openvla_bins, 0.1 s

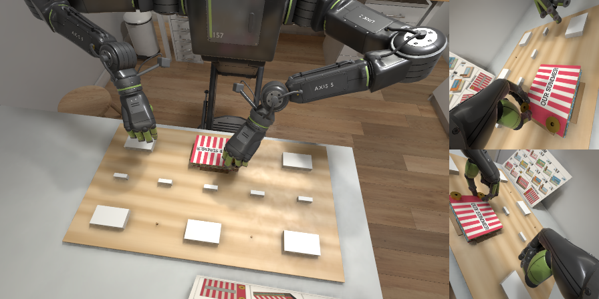R -207 -40 655, -1 54 84, 36 79 -50, 0, tips 21 44 80, 17 48 125, 6 43 74, -10 41 66, -22 39 60. L 33 28 673, -1 53 85, 71 -59 38, 14, tips 17 -34 123, 24 -62 125, 6 -64 124, -10 -40 63, -21 -39 56. Base. Camera 636, 2 -54 -84

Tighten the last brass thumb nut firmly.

128 128 128 128 128 128 0 128 128 128 128 128 128 128 128 128 128 128 128 128 128 128 128 128 128 127 140 148 0 128 128 128 128 128 128 128 128 128 128 128 128 128 128 128 128 128 128
